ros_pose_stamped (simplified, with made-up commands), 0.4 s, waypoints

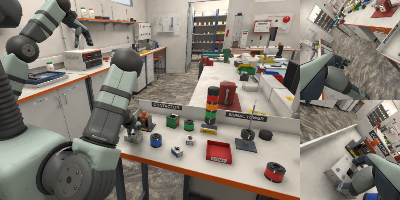R 497 -64 20, 1 1 -100, 100 8 1, 51, tips 15 8 105, 19 72 105, 4 71 105, -8 36 47. L 524 201 462, 0 0 -100, -100 0 0, 81, tips 13 10 103, 18 -89 104, 3 -89 105, -11 -90 102. Base. Camera -110 -464 521, 83 41 -39, 43 -90 -3
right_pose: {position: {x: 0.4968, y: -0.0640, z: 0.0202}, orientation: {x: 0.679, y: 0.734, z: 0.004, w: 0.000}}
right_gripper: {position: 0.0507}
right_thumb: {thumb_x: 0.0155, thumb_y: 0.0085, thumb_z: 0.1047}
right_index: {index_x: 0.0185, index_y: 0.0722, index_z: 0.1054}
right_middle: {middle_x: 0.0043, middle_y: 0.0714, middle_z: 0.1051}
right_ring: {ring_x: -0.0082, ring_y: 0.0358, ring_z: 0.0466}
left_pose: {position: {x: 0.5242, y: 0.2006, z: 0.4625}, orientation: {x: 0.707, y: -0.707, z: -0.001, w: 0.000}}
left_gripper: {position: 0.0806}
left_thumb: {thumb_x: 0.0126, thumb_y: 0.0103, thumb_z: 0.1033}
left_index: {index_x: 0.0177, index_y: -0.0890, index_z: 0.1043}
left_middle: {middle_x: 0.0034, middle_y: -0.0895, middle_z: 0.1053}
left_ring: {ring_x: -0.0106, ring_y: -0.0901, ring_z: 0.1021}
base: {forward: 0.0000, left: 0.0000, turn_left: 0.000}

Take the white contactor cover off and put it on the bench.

right_pose: {position: {x: 0.4969, y: -0.0636, z: 0.0195}, orientation: {x: 0.679, y: 0.734, z: 0.003, w: -0.001}}
right_gripper: {position: 0.0397}
right_thumb: {thumb_x: 0.0162, thumb_y: 0.0078, thumb_z: 0.1046}
right_index: {index_x: 0.0182, index_y: 0.0729, index_z: 0.1054}
right_middle: {middle_x: 0.0034, middle_y: 0.0716, middle_z: 0.1052}
right_ring: {ring_x: -0.0082, ring_y: 0.0356, ring_z: 0.0467}
left_pose: {position: {x: 0.5249, y: 0.2008, z: 0.4622}, orientation: {x: 0.707, y: -0.707, z: 0.000, w: 0.000}}
base: {forward: 0.0000, left: 0.0001, turn_left: 0.000}
